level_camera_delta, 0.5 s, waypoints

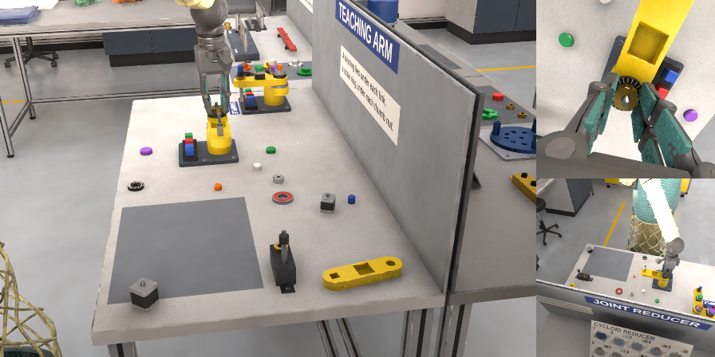R -141 516 1384, 1 100 0, -97 1 -24, 28. Base. Camera 652, -1 47 88, 100 2 0

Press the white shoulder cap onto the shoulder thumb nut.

R501499500500501500510 B501500500
